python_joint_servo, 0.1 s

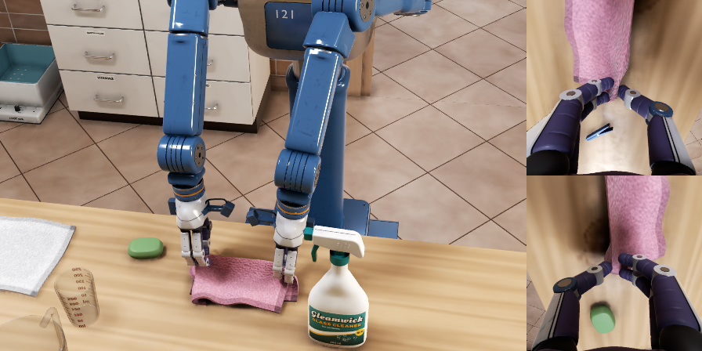R joints 123 -10 82 19 -32 -6, 640 -129 43, 14 10 -98, 99 -2 14, 8, tips 0 -11 143, 12 13 145, -12 14 145. L joints 118 -21 69 20 -40 5, 651 39 41, 11 -10 -99, -99 -1 -11, 6, tips 0 12 145, 12 -8 147, -12 -14 146. Torso joints 777. Camera 1586 227 1113, -73 -17 -66, -19 98 -5
right.servo_j([2.142, -0.179, 1.423, 0.334, -0.558, -0.104])
right.gripper.move(0.008)
right.move_thumb(0.000, -0.011, 0.143)
right.move_index(0.012, 0.013, 0.145)
right.move_middle(-0.012, 0.014, 0.145)
left.servo_j([2.062, -0.360, 1.210, 0.345, -0.691, 0.081])
left.gripper.move(0.006)
left.move_thumb(0.000, 0.012, 0.145)
left.move_index(0.012, -0.008, 0.147)
left.move_middle(-0.012, -0.014, 0.146)
torso.move(0.777)

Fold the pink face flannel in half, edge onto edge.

right.servo_j([2.155, -0.152, 1.350, 0.297, -0.643, -0.090])
right.gripper.move(0.002)
right.move_thumb(0.000, -0.007, 0.142)
right.move_index(0.012, 0.011, 0.144)
right.move_middle(-0.012, 0.011, 0.145)
left.servo_j([2.076, -0.341, 1.150, 0.337, -0.761, 0.082])
left.gripper.move(0.000)
left.move_thumb(0.000, 0.003, 0.142)
left.move_index(0.012, 0.000, 0.144)
left.move_middle(-0.012, -0.010, 0.144)
